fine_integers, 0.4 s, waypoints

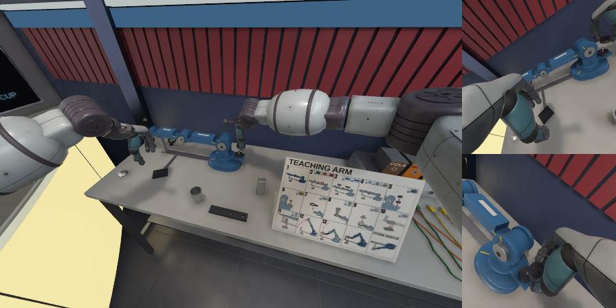R 863 -10 1010, -1 1 -100, 100 9 -1, 40, tips 21 22 153, 30 82 154, 6 82 154. L 658 380 1083, 0 0 -100, -100 0 0, 59, tips 22 -18 153, 30 -97 155, 6 -97 155. Base. Head 3 39. Camera 187 5 1483, 78 4 -63, 5 -100 0
86299,-1050,101030,-21129,-23076,17,3952,2083,2218,15319,3002,8185,15449,616,8237,15417,65831,37983,108289,22227,-22175,76,5859,2194,-1813,15335,2950,-9695,15492,572,-9728,15455,0,0,0,531,6806

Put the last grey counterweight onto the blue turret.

87138,-75,98433,-21569,-22749,-84,2498,2147,3635,15118,2959,7284,15223,570,7819,15307,65784,37921,108368,22223,-22179,107,5851,2189,-1762,15337,2947,-9690,15495,580,-9654,15450,7,-1,-2,528,6808
